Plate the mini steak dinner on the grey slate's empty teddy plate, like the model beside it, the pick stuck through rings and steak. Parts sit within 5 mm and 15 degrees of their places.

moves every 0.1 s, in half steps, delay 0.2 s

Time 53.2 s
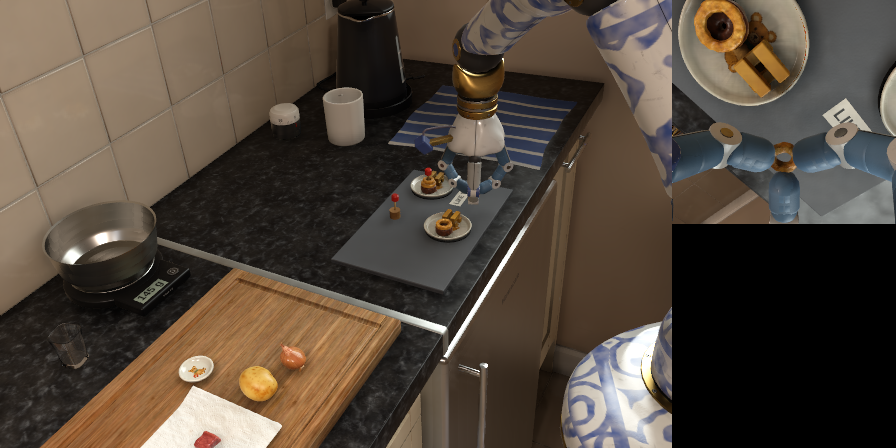C534 R540653494499600500519500598013t500485632i513507631m487507631e560549428

R454496455
R470502471
R484502484
R494502494
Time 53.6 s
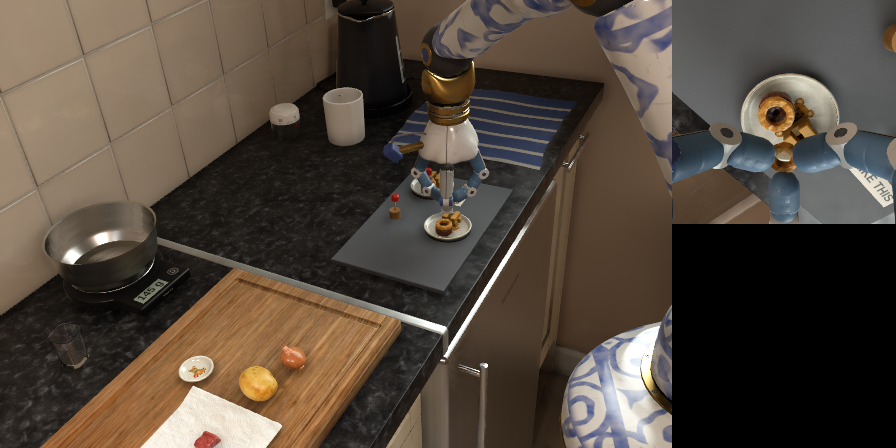C534 R528650483500600500519500598013t500485632i513507631m487507631e559546420

hold
hold
hold
R500512500
R499524502
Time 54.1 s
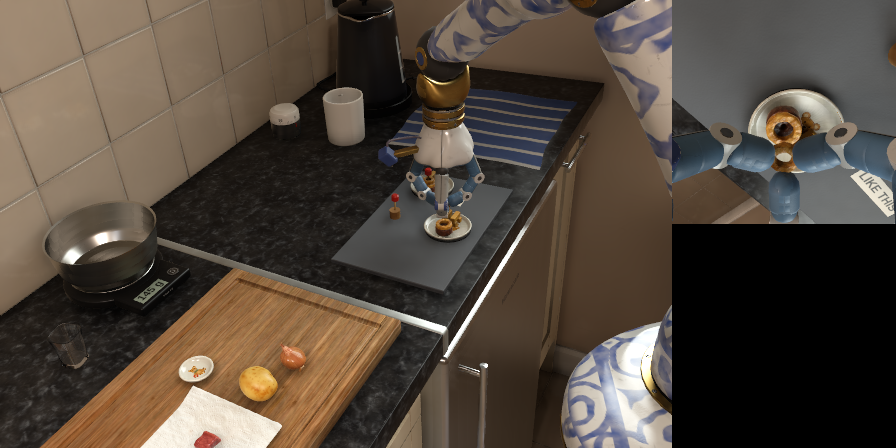C534 R527650482500600500519500598013t500485632i513507631m487507631e558546419

R499526502
R500522500
R501514498
R500510500
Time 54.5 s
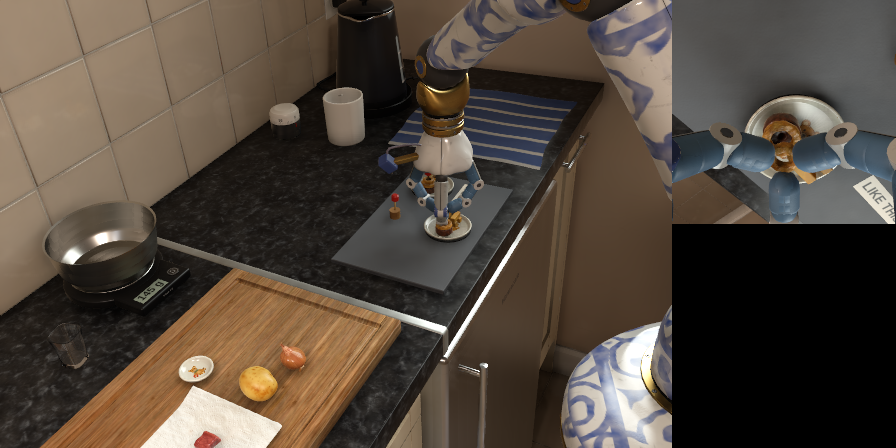C534 R527654482500600500519500598013t500485632i513507631m487507631e557548421

R500506500
hold
hold
R500500500i497499499m503498499
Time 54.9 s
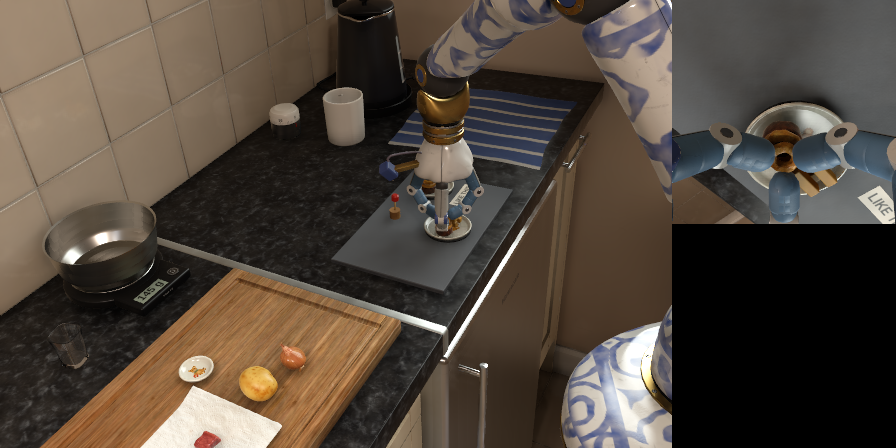C534 R527657482500600500519500598013t500485632i513507631m487507631e556548421

Rt500501500i499500500m501499500
Rt500499500i501500500m499500500
Rt500498500i501501500m499501500
Rt500497500i502501500m498501500
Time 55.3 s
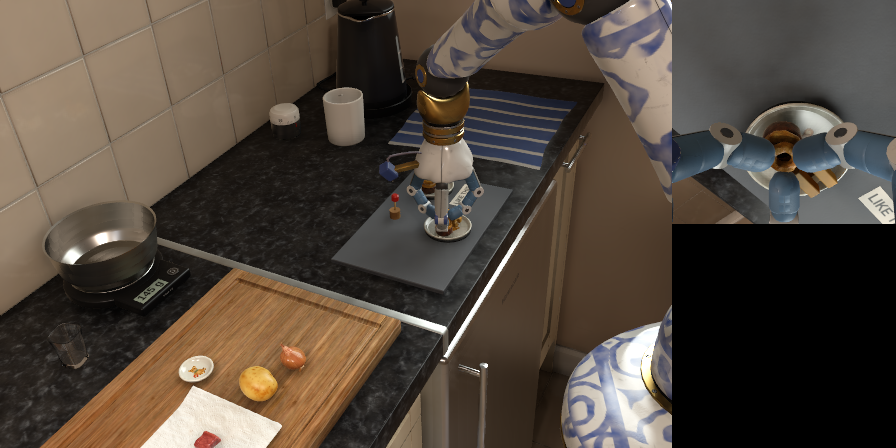C534 R527657482500600500519500598013t500485632i513507632m487507632e556548421

Rt500495500i504503500m496503500
Ri504502501m496502501
Rt500497501i503502501
Ri502501501m498501501
hold
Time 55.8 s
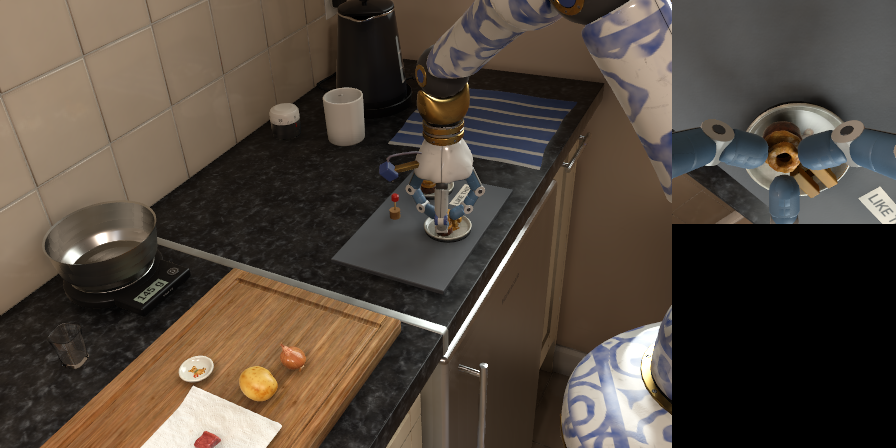C534 R527657482500600500519500598022t500480632i516509632m484510632e556548421

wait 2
R500492500
R497480501
R488466511
R473460523
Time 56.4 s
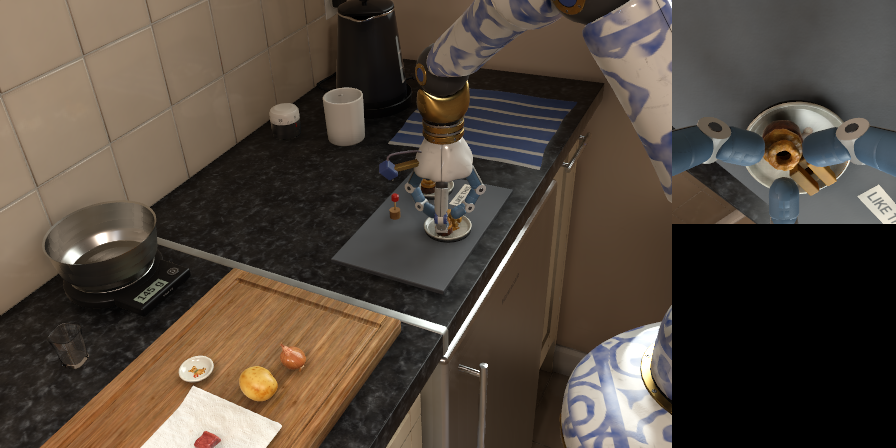C534 R527656482500600500519500598025t500479633i518510633m482510633e556548421

R453466539
R439478551
R436490553
R445496545
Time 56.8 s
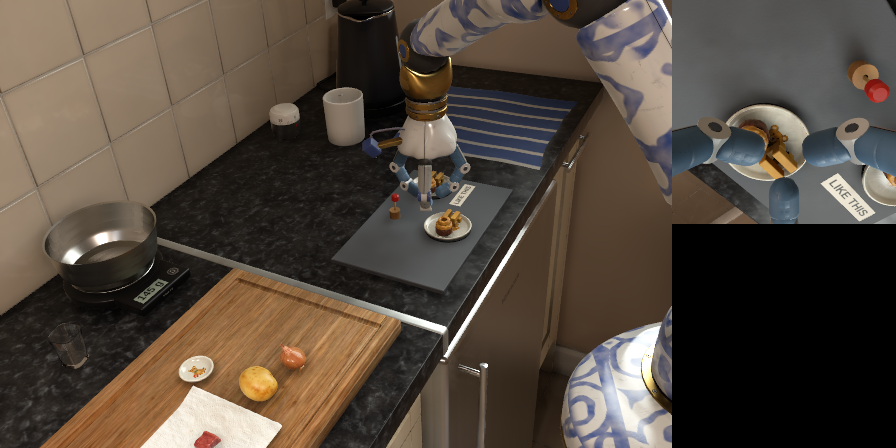C534 R520648488500600500519500598025t500479633i518510633m482510633e554549422

R462502532
R479504520
R491504509
hold
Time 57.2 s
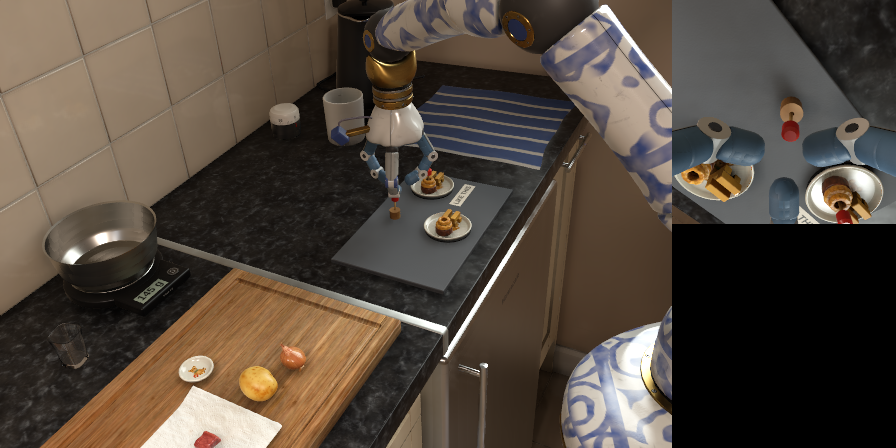C534 R510648497501600500519500598025t500479633i518510633m482510633e547558429

hold
hold
R499520497
R499538497
R499544497
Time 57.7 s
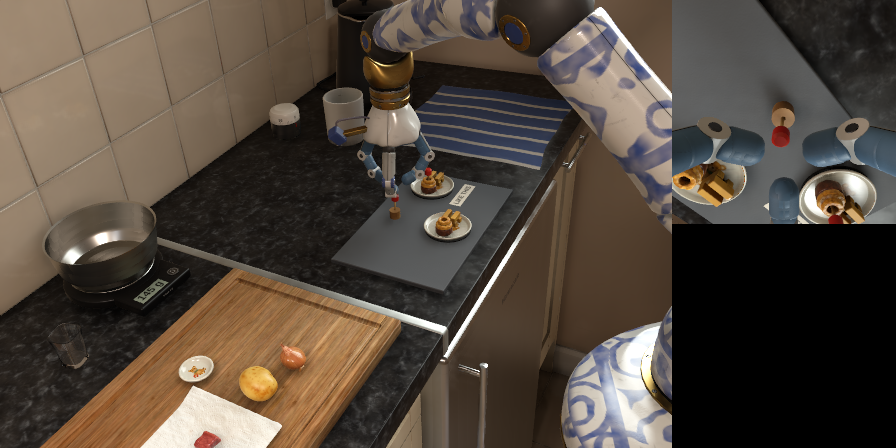C534 R509648498500600500519500598025t500479633i518510633m482510633e546559430

R500536500
R502526501
R502516501
R500508500
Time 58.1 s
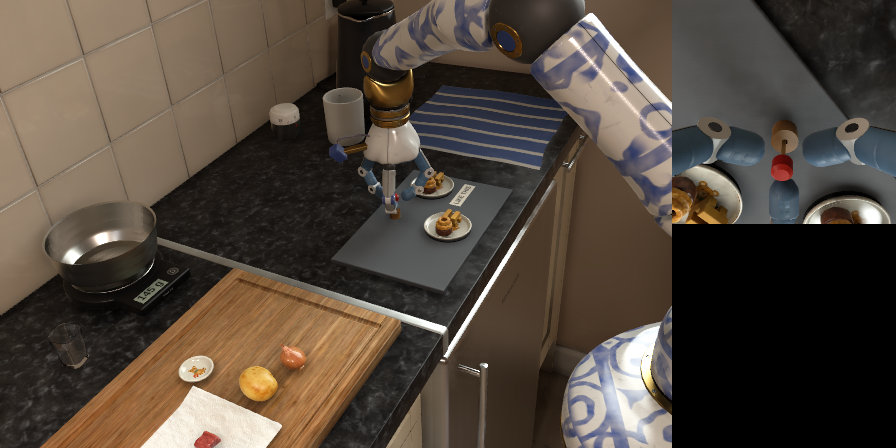C534 R509656497500600500518500598025t500479633i518510633m482510633e544561432

hold
hold
hold
Rt500506500i496498500m504497500
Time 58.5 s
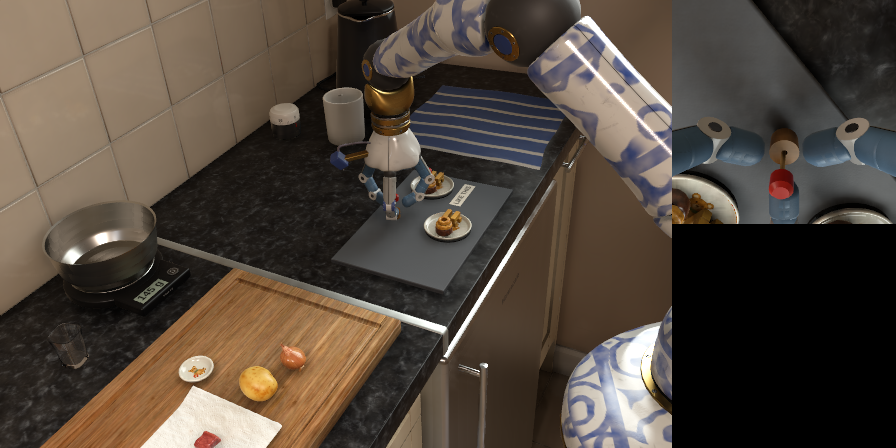C534 R509659497500600500519500598025t500479633i518510633m482510633e544562432

hold
Rt500505500i496497500m504497500
Rt500504500i496497500m505498500
Rt500504500i496497500m505498500
Rt500504500i495498500m505498500
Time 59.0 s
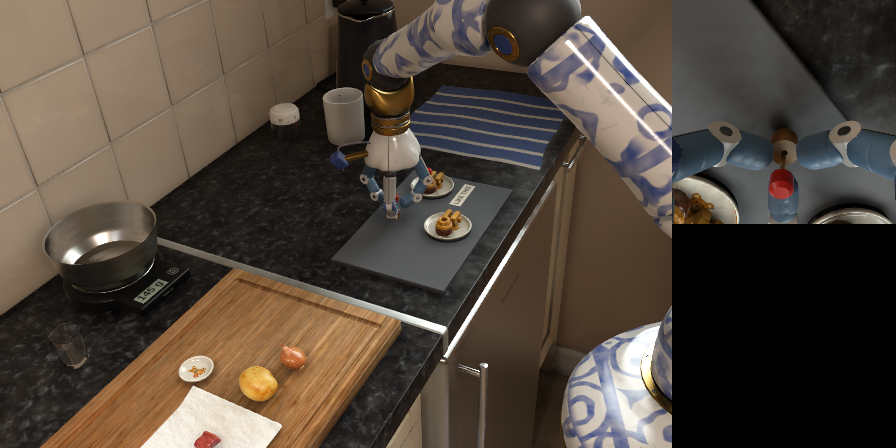C534 R509659497500600500519500598015t500485633i514508633m486508633e544562432

Rt500505500i495498500m505497500
Rt500505500i495498500m505497500
Rt500505500i495497500m505497500
Rt500500499i495497500
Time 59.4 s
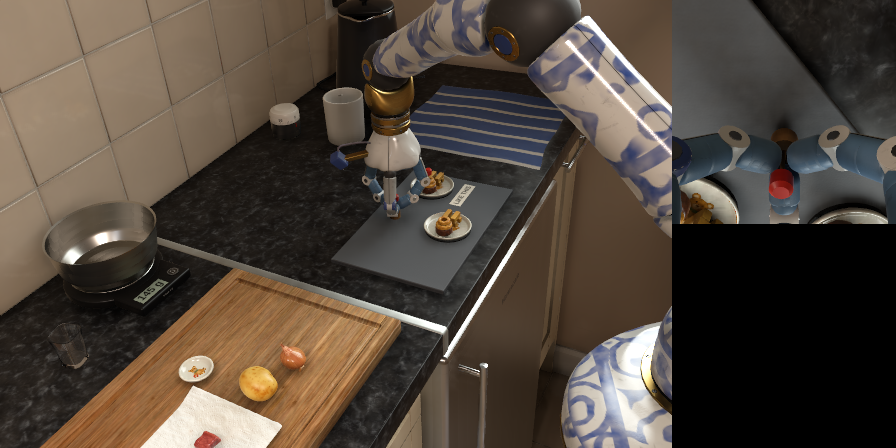C534 R509659497500600500519500598003t500490633i509505633m492505633e544562432

Rt500502498i498498498m503498497
Rt500504496i495497494m506497494
R500496500t500505496m507497493
R500488500t500506497i493497495
R500478500i493496495m507497495
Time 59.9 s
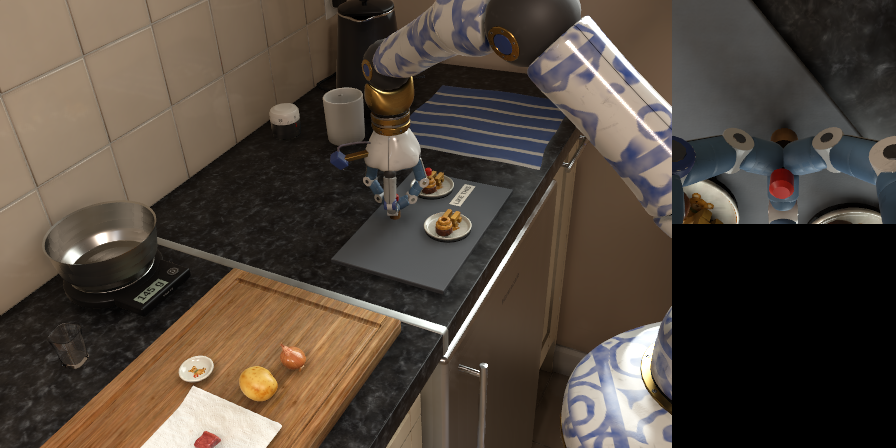C534 R509659497500600500519500598000t500492632i507504633m493503633e544562432

R500468500t500506497i492495494m508496494
R505462497t500506496i491494493m509495493
R511456491i491494492m510495492
R529466476
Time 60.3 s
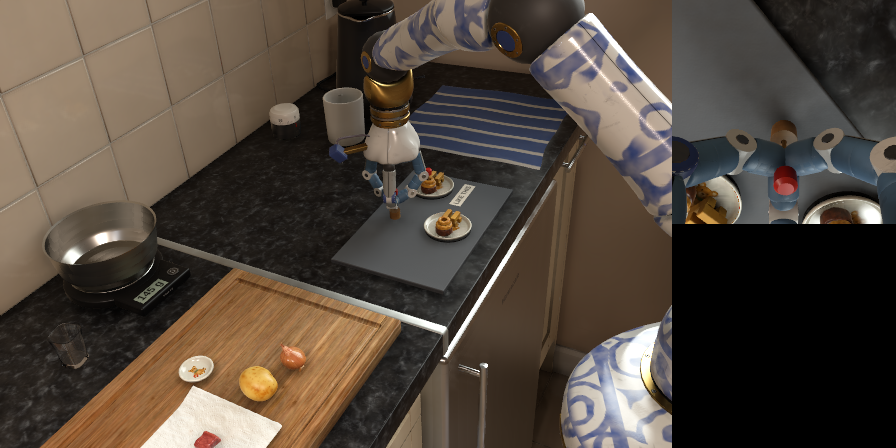C534 R509654497500600500519500598000t500493633i507504633m494503633e545561431

R550480458
R566492446t500504497i492495493m509497493
R569498445t500505497i491495493m510497493
R556502453t500505496i490495492m510496492
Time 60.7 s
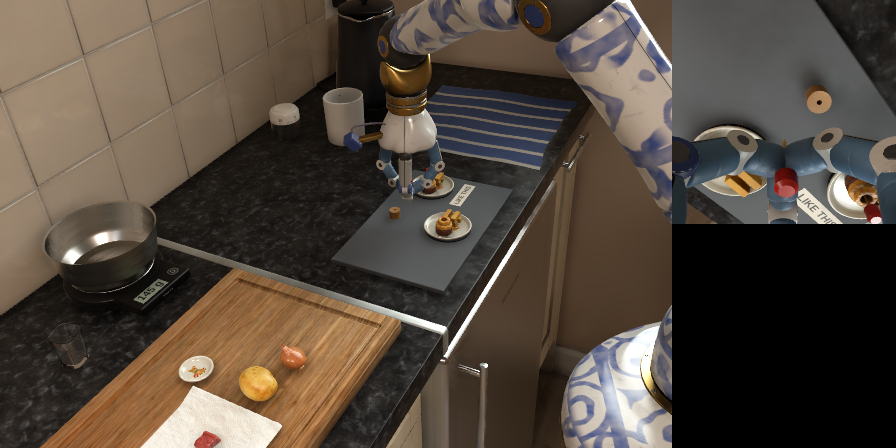C534 R516648491500600500519500598000t500494632i507504633m494503633e550554426

R538504468
R518504483t500504497i492495493m509497493
Rt500503498i493496495m508498495
hold
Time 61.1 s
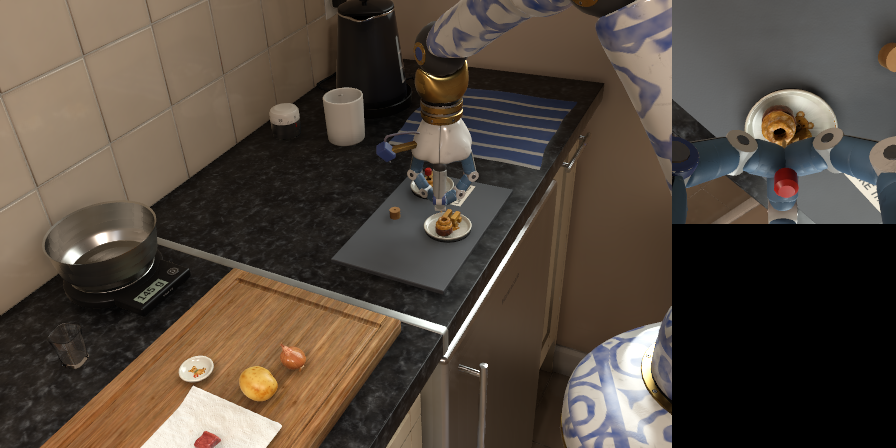C534 R527649482500600500519500598000t500494632i507504633m494503633e559546419

hold
R502512501i493496494
R502522501
R502524501
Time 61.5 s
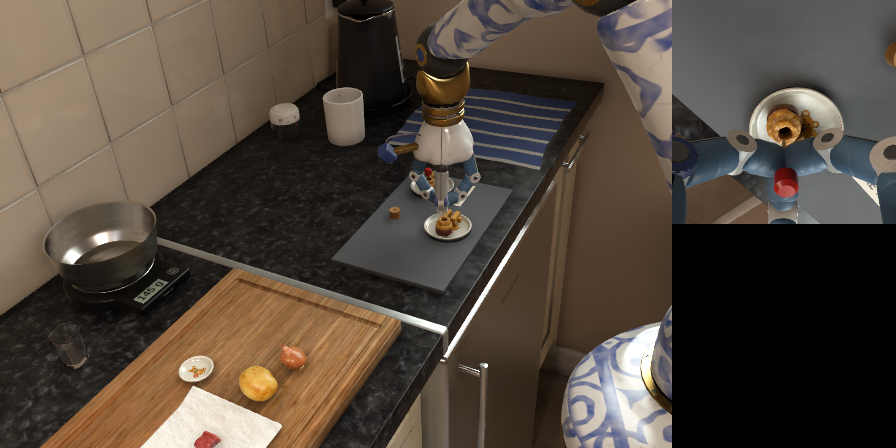C534 R527649482500600500519500598000t500493632i507504633m494503633e559546419

R500520500
R501516498
R500512500m508499494
R500506500
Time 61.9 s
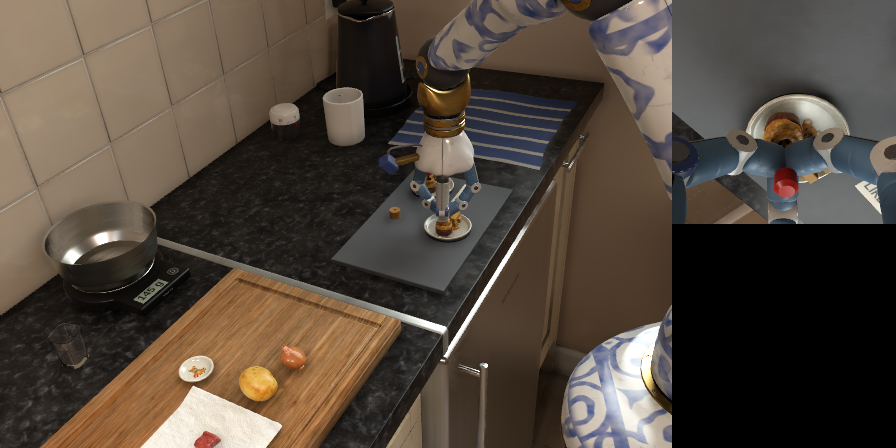C534 R527654482500600500519500598000t500493632i507504633m494503633e557547420

R500504500
Ri492495493m509499494
Rt500504498i491495493m510498493
Ri490494492m511498493
hold
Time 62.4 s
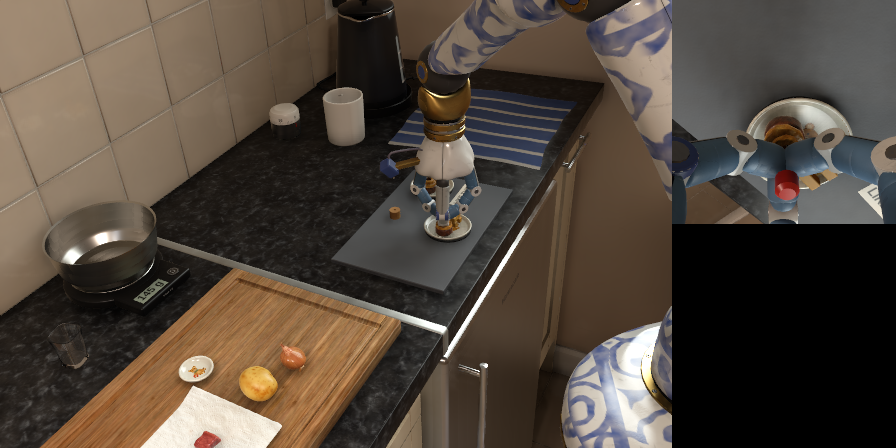C534 R527655482500600500519500598000t500494632i507504632m494503632e557548421

Ri492496495m508498495
Rt500501499i497498498m503499498
Rt500499500i501500500m499500500
Rt500498500i501501500m499501500
